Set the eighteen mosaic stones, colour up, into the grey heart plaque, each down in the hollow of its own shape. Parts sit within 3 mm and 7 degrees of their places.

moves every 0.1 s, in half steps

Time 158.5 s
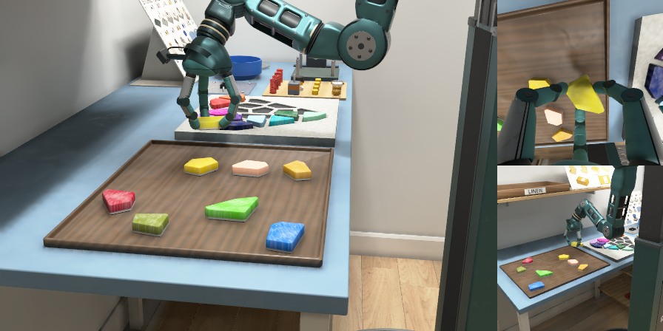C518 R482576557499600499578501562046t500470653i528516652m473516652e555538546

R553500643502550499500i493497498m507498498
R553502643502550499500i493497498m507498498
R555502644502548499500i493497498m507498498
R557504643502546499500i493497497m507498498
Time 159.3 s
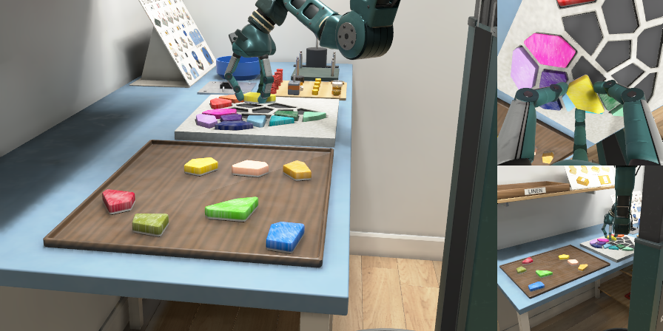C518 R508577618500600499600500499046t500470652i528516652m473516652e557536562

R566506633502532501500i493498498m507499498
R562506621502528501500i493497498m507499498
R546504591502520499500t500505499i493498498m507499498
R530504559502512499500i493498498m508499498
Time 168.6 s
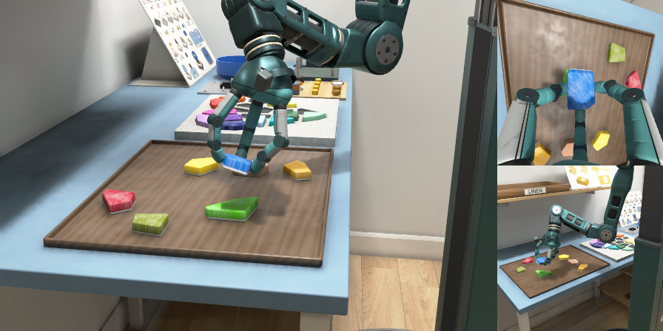C518 R492572484465591478420483558046t500470653i529517652m473516652e556538533

R410486619516484557500
R420488626530480553500
R428488635542476548500
R444492644553472539500
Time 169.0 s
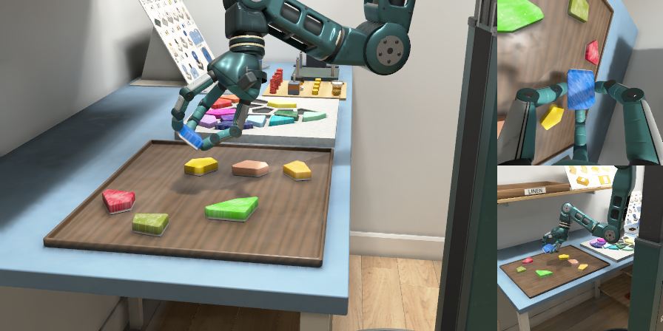C518 R474569511435575485427444539046t500470653i529516652m473516652e560539538

R459494650562468529500
R479498652568466516500
R497500654570464504500
R516502653568466489500
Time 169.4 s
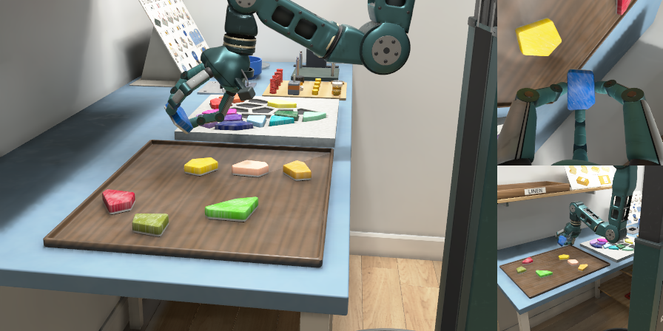C518 R469568544427568500432427489046t500470653i529517652m473516652e561539540

R531504652563470477500
R548508646554472468500
R560510639544476459500
R572512635531480453500
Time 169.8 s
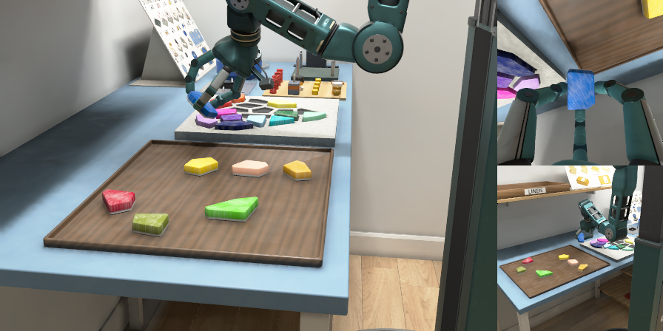C518 R479570576442580513426455449046t500470653i529517652m473516652e560539543

R579516626519482449500
R587522620504482445500
R588524617490480445500
R575522611475474451500
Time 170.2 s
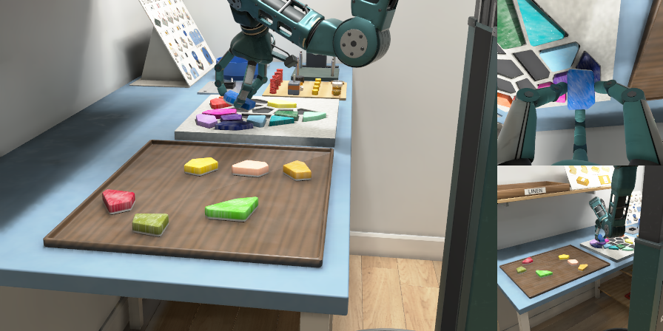C518 R498575601474596509424486436046t500470653i529517652m473516652e553537551

R555520602470468462500t500506498i494495498
R527512583479468479500
R506504562494474494500i494495498
R498500533501486498500i494495498
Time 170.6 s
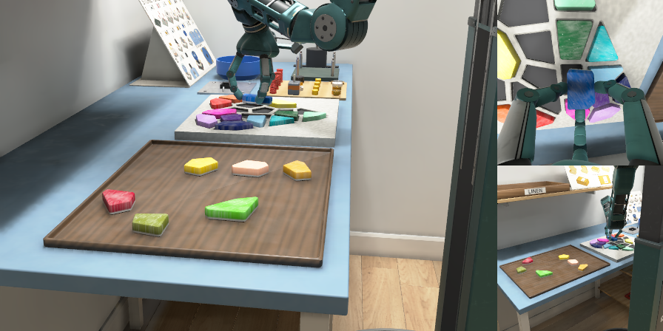C518 R506578619491599490438487423046t500470653i529517652m473516652e545532565

Ri494495498
Ri494495498
R498498501502500501500i494495498
Ri494495498
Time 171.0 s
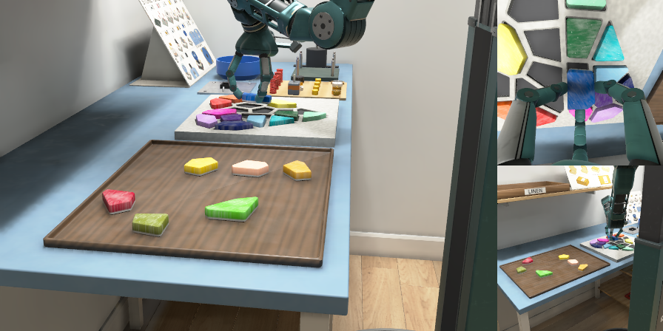C518 R506578620492599490439488422046t500470653i529517652m473516652e545532565

Ri494495498
Ri494495498
Ri494495498m505497499
R501502498i494495498
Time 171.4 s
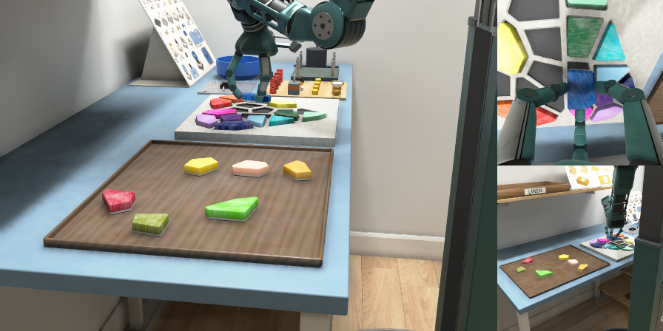C518 R506578620492599491439488422046t500470653i529517652m473516652e545532565

R502512499i494495497
R502522501i494495497
R502526501499498502500i494495498m505497498
R500526500i494495498
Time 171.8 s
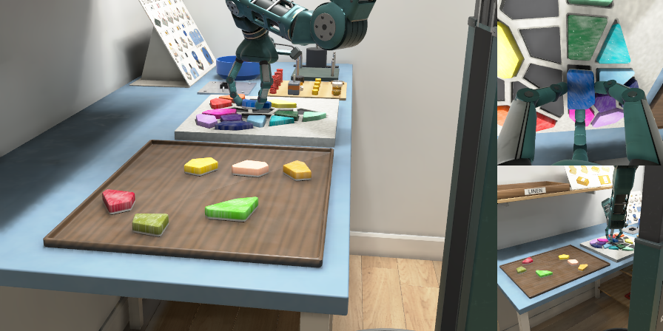C518 R506583620491599490440487421046t500470653i529516652m473516652e545532565

R501522498500500500500i494495498
R500516500i494495498
R500512500i494495498
R500506500i494495498
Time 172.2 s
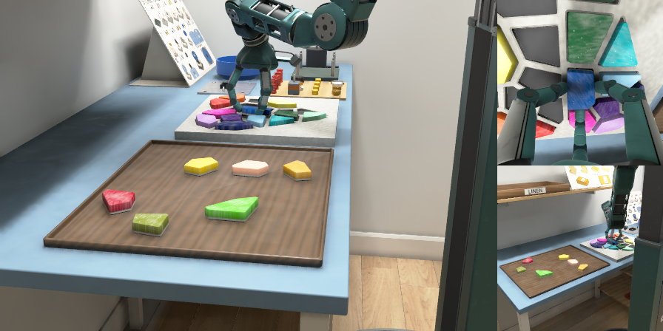C518 R506587620492599490439487421046t500470653i529517652m473516652e546532565

Ri494495498
Ri494495498
Ri494495498
Ri494495498
R500500500t500504499i495496499m504498499
Rt500501500i498499500m501499500
R500500500500498500500t500499500i501500500m499500500
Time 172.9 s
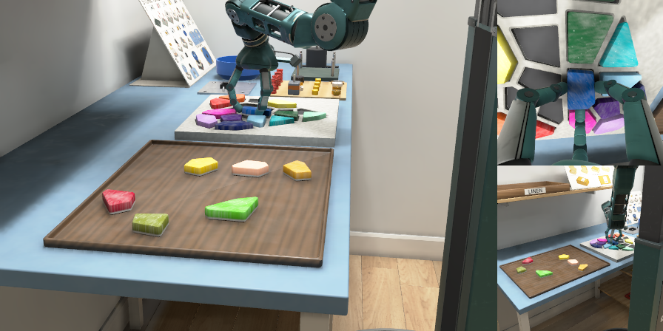C518 R506587620492599491439487421047t500470653i529517652m472516652e546532565

Rt500498500i501501500m499501500
Rt500498500i502501500m498501500
R500498500t500497500m498501500
R501494498t500492500i505503500m495503500
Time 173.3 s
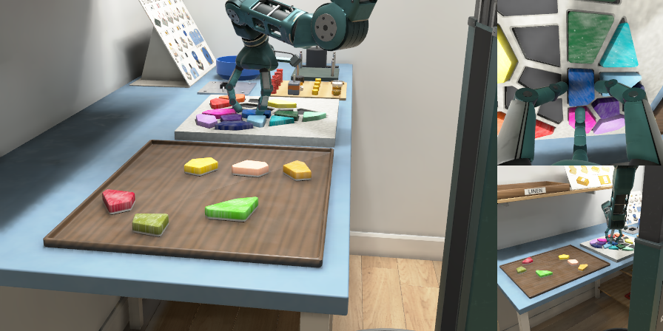C518 R506586620492599490440487421051t500468653i531518653m471517653e546532564

R499486496500498500500t500487500i510505500m491505500
R493480488500492500500t500490500i508504500
R482472461500478500500i504502500
R466468431502462499500
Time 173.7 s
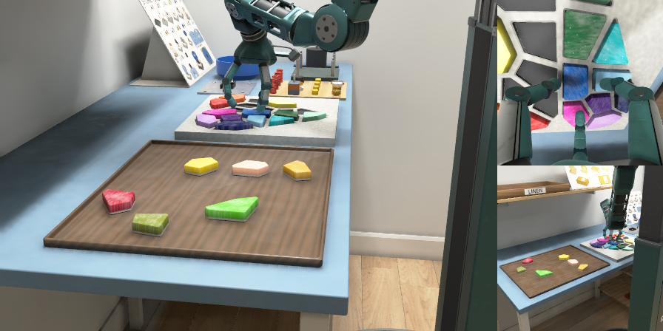C518 R504582616493599490447487416071t500456653i538522653m463522653e546533562

R449470401502442499500
R437476376502428499500
R432486366504422499500
R430492366504422499500
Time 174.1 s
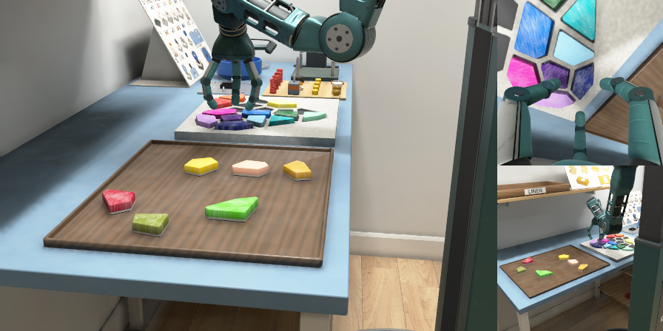C518 R492577592499600491493491401071t500456653i538522653m462522653e548536551

R427496367502424501500
R427498367502426501500
R430500364501428502500
R431500362501430502500
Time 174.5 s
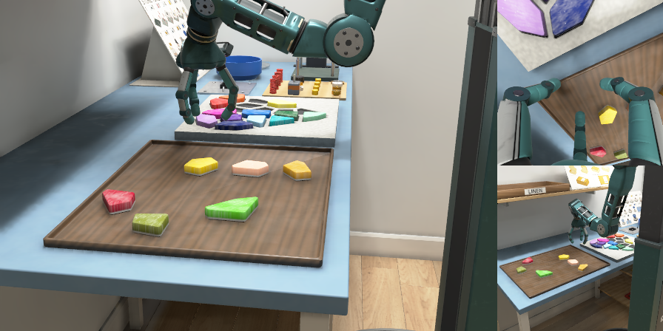C518 R477576563503600495547494412071t500456653i538522653m462522653e546536543

R434502361501432502500
R436502359499434504500
R440504361499438504500
R442504359499442504500
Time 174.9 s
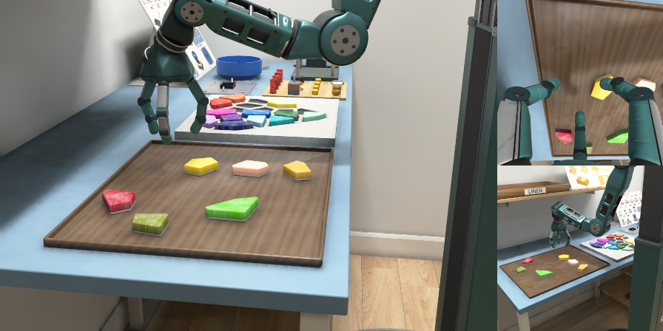C518 R465577537504600498580496440071t500456653i538522653m462522653e539534535

R445506356499444504500
R449508357499446504500
R454514361499450504500
R461518373499456504500
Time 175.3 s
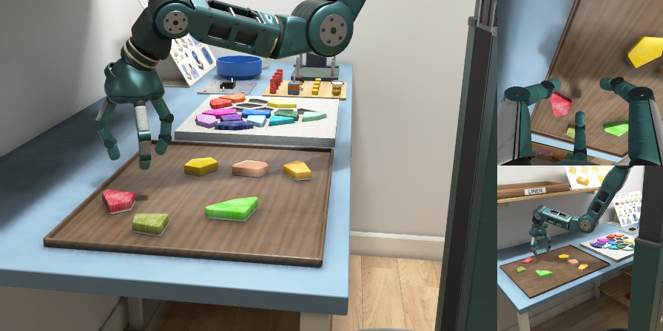C518 R453579503502600501598498482071t500456653i538522653m462522653e530528524

R471518403497466503500
R481514438497478503500
R490508472
R496502493
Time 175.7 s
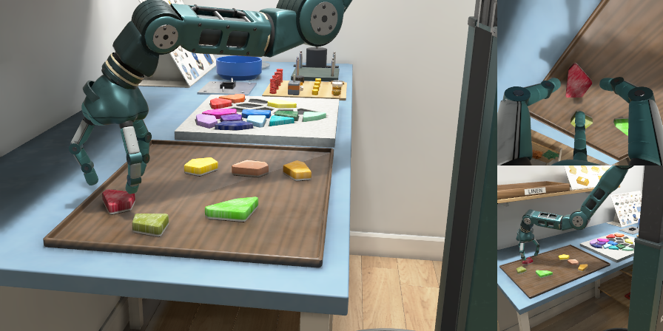C518 R448582487501600501600499500071t500456653i538522653m462522653e525523517

hold
hold
hold
R498516501t500503500i497499500m503499500
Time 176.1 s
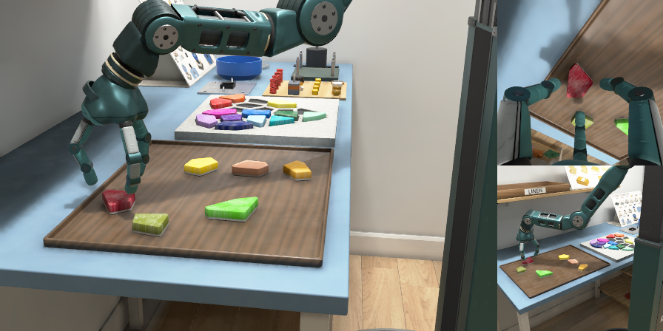C518 R448582488500600500600500499071t500456653i538522653m462522653e525523517

R498530501t500506500i496497500m504497500
R499534502499502502500
R500532500t500506500i495497500m505497500
R500526500t500506500i495497500m505497500
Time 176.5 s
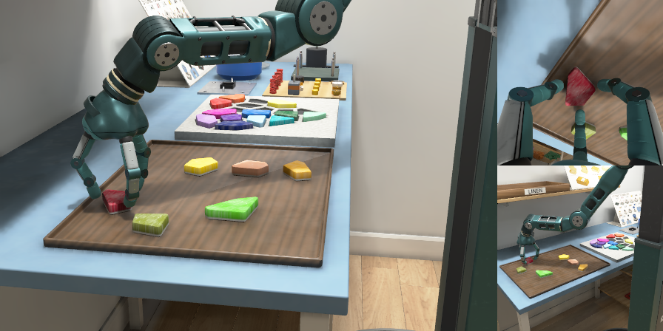C518 R448589488500600500600500499061t500462653i534520653m466520653e524523517

R498514499t500506500
R500506500t500506500i495497500m505497500
Rt500506500i495497500m505497500
Rt500501500
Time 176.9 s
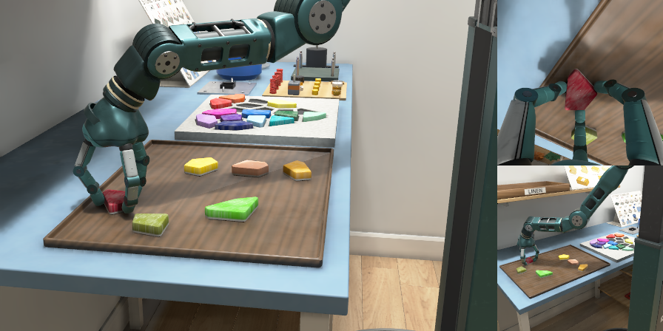C518 R448591488499600500600501499049t500468653i529517653m471517653e524523517

Rt500503499i498499499m503499499
Rt500506497i493496497m507496497
Rt500507497
Rt500506498
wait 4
R500488500502500499500
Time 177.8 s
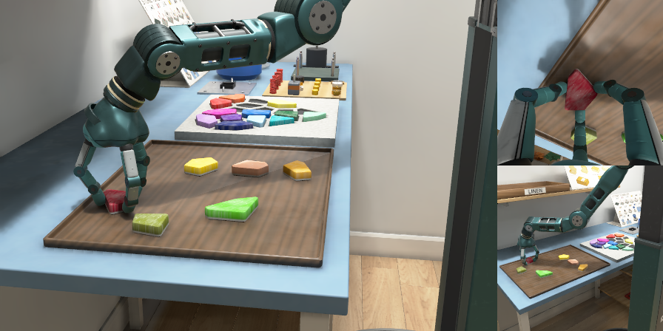C518 R448591488499600500600501499048t500469652i528516652m472516652e524523517

R499474502
R501462504500502500500
R504458514500508500500
R509460538502522501500
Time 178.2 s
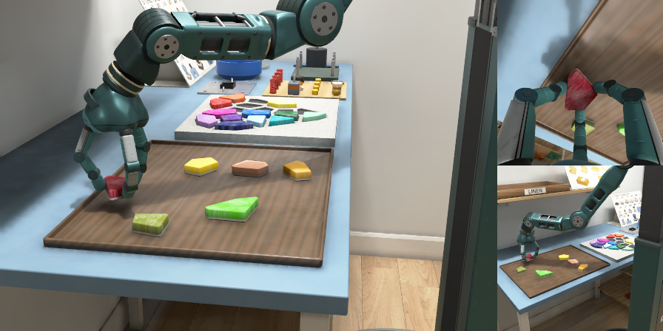C518 R448584489500600500600500496048t500469652i528516652m472516652e525524518

R515464569502538501500
R527474602501554498500
R538484624502568499500
R547492633502576499500
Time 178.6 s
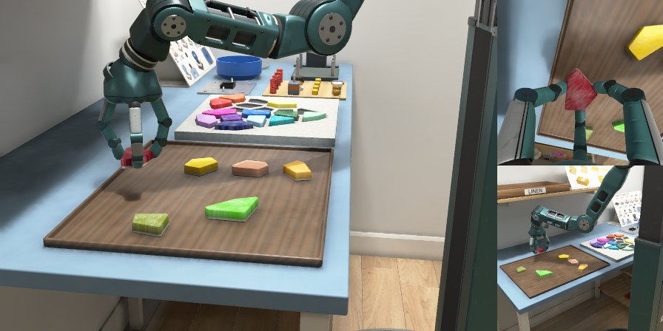C518 R454578509500600501591500459048t500469652i528516652m472516652e531529525

R554494633502580499500
R564496628502582499500
R571496624505584497500
R580496621505586497500
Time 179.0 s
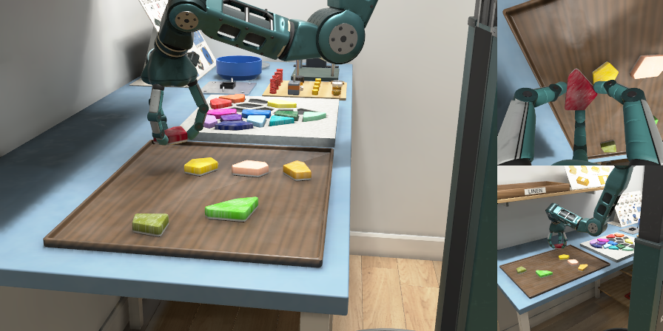C518 R467577537501600502551501414048t500469652i528516652m472516652e539534534

R584496617502590499500
R573496618503590505500
R560496620506588514500
R541492627510586524500
